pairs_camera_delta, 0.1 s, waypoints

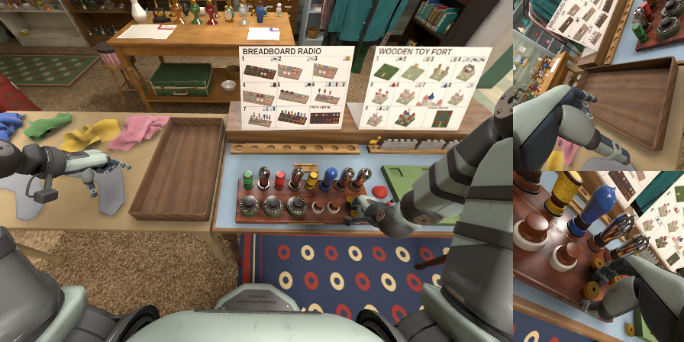R 318 139 628, -1 59 80, 27 -77 57, 33, tips 12 17 104, 20 62 105, 6 62 105, -8 33 55. L -377 22 506, 0 59 81, -52 69 -51, 61, tips 12 11 103, 13 -89 104, 5 -36 62, -9 -34 55. Base. Camera 1396, 0 -59 -80

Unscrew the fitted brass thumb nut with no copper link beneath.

R: position x=+0 y=-1 z=-1 rotation rx=-0.2 ry=+12.1 rz=+16.3 grip=+1 thumb thumb_x=+0 thumb_y=+0 thumb_z=+0 index index_x=+0 index_y=-1 index_z=+0 middle middle_x=+0 middle_y=+1 middle_z=+0 ring ring_x=+0 ring_y=+0 ring_z=+0 | L: position x=+0 y=+0 z=+1 rotation rx=+0.0 ry=+0.5 rz=+0.3 grip=+1 thumb thumb_x=+0 thumb_y=+0 thumb_z=+0 index index_x=+0 index_y=-1 index_z=+0 middle middle_x=+0 middle_y=+0 middle_z=+0 ring ring_x=+0 ring_y=+0 ring_z=+0 | base forward=+0 left=+0 turn_left=+0.0
